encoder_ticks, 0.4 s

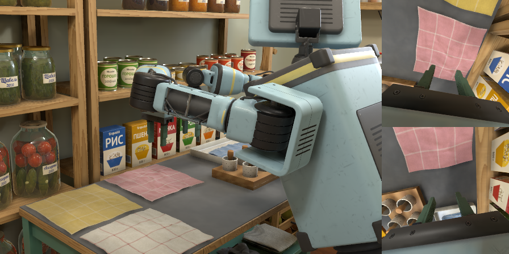R joints 115 16 -80 71 84 -97 -36, 595 -83 146, 0 0 -100, 100 2 0, 49. L joints 127 18 -100 74 -80 86 -35, 593 98 148, 1 0 -100, 100 1 1, 49. Torso joints 395. Base. Camera -452 1126 575, 64 -73 -25, -75 -66 3
3357,2230,1136,2860,3009,940,1635,49,3491,2257,914,2886,1137,3025,1644,49,395,0,0,2048

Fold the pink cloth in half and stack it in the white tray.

3357,2230,1136,2860,3009,940,1635,49,3491,2257,914,2885,1137,3025,1644,49,395,0,51,2049
